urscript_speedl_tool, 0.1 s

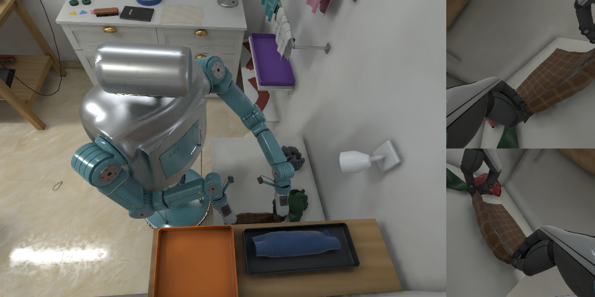R 96 1002 234, 3 100 -5, 51 -5 -86, 0, tips 16 41 123, 22 54 125, 4 51 124. L 306 1002 270, 1 100 -5, -19 5 98, 0, tips 15 -41 123, 20 -55 125, 5 -54 124. Base. Camera 1079, 7 86 51, 100 -8 0

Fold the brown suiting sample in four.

speedl(in_tool([0.023, -0.031, -0.063, -0.11, 0.03, -0.19]), a=5) # right
rq_move(255) # right
set_thumb([0.000, 0.000, 0.000]) # right
set_index([0.000, 0.000, 0.000]) # right
set_middle([0.000, 0.000, 0.000]) # right
speedl(in_tool([-0.018, 0.088, -0.062, 0.10, -0.02, -0.20]), a=5) # left
rq_move(254) # left
set_thumb([0.000, 0.000, 0.000]) # left
set_index([0.000, 0.000, 0.000]) # left
set_middle([0.000, 0.000, 0.000]) # left
set_base([0.000, 0.000, 0.00])
